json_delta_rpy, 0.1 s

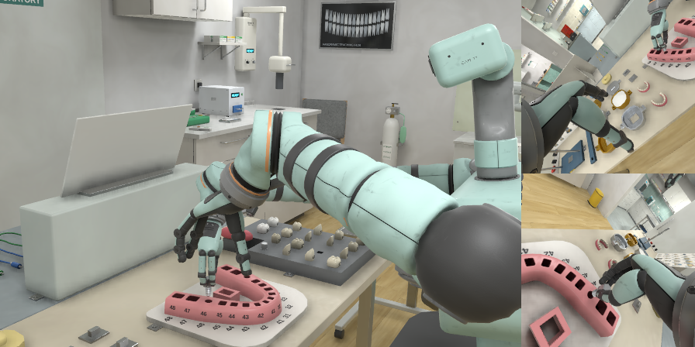R 545 111 93, 0 0 -100, -34 94 0, 9, tips 13 28 104, 20 48 104, 5 52 105. L 348 371 267, 0 0 -100, -100 0 0, 81, tips 13 10 103, 18 -89 104, 3 -90 105. Base. Camera -63 947 556, 50 -84 -23, -86 -52 2

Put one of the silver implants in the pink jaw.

{"right": {"position": {"x": -0.1, "y": 0.0, "z": -4.9}, "rotation": {"roll": 0.3, "pitch": 0.1, "yaw": 0.0}, "grip": 0.00, "thumb": {"thumb_x": 0.1, "thumb_y": 3.0, "thumb_z": -1.1}, "index": {"index_x": -1.0, "index_y": -2.2, "index_z": -0.5}, "middle": {"middle_x": 0.1, "middle_y": -1.0, "middle_z": -0.6}}}
